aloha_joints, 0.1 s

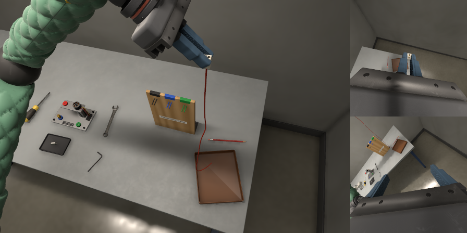R joints 84 43 -49 105 -72 75 16, 746 -86 438, 17 78 -60, 80 -46 -37, 110. L joints -18 120 56 76 -70 83 6, 719 623 723, 70 -8 -70, -12 -99 0, 9. Torso joints 571. Camera 745 319 1038, -15 49 -86, 98 17 -7
[-0.308, 2.092, 0.978, 1.327, -1.225, 1.443, 0.101, 0.08, 1.473, 0.745, -0.855, 1.834, -1.255, 1.302, 0.271, 1.00, 0.571]

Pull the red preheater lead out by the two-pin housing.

[-0.331, 2.114, 0.983, 1.325, -1.222, 1.420, 0.119, 0.00, 1.472, 0.746, -0.855, 1.836, -1.255, 1.302, 0.271, 1.00, 0.571]
